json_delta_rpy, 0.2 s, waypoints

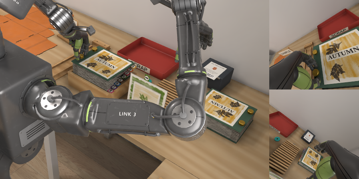R 447 -355 1105, 0 1 -100, 100 -1 0, 96, tips 15 -12 123, 21 106 124, 4 106 125, -13 107 122, -28 104 102. L 424 78 914, -1 0 -100, -95 -30 1, 28, tips 15 -26 124, 24 -70 125, 7 -68 125, -10 -40 63, -22 -40 56. Base. Camera -381 -715 1632, 66 43 -62, 59 -80 7

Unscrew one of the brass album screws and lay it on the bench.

{"right": {"position": {"x": 0.1, "y": -0.5, "z": 0.0}, "rotation": {"roll": 0.3, "pitch": 0.1, "yaw": 0.1}}, "left": {"position": {"x": 1.6, "y": 1.2, "z": 0.0}, "rotation": {"roll": 0.1, "pitch": -0.4, "yaw": -62.2}, "grip": 0.28, "thumb": {"thumb_x": 0.2, "thumb_y": -0.4, "thumb_z": 0.1}, "index": {"index_x": -0.1, "index_y": 1.6, "index_z": -0.1}, "middle": {"middle_x": 0.0, "middle_y": -0.6, "middle_z": 0.0}, "ring": {"ring_x": 0.0, "ring_y": -0.3, "ring_z": 1.0}, "little": {"little_x": 0.7, "little_y": 0.7, "little_z": 4.2}}, "base": {"forward": -0.1, "left": -0.3, "turn_left": 0.0}}
